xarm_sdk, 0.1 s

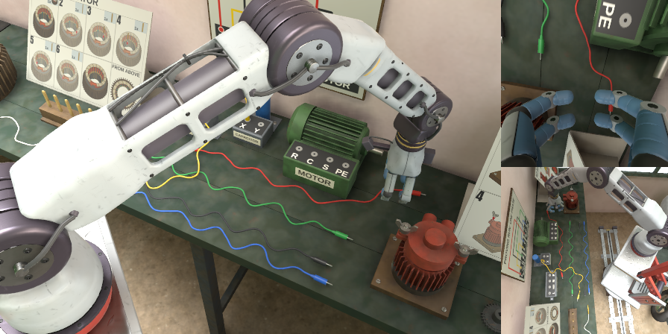R 891 42 95, -1 1 -100, 64 77 0, 27, tips 19 -22 130, 18 22 130, -18 21 130, -18 -21 130. Base. Camera 344 -444 965, 25 60 -76, 91 -41 -2
arm.set_servo_cartesian([890.8, 41.5, 95.1, -180.0, -0.6, 140.6])
arm.set_gripper_position(183)
arm.move_thumb(18.7, -21.5, 130.3)
arm.move_index(18.4, 21.6, 130.4)
arm.move_middle(-18.4, 21.2, 130.2)
arm.move_ring(-18.4, -21.4, 130.1)
base.move(0.0, 0.0, 0.0)

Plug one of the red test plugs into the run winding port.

arm.set_servo_cartesian([936.9, 50.3, 67.5, -180.0, -0.1, 140.5])
arm.move_thumb(18.7, -22.3, 130.1)
arm.move_index(18.4, 21.5, 130.5)
arm.move_middle(-18.4, 22.1, 130.5)
arm.move_ring(-18.4, -22.2, 130.6)
base.move(0.0, -0.1, 0.0)
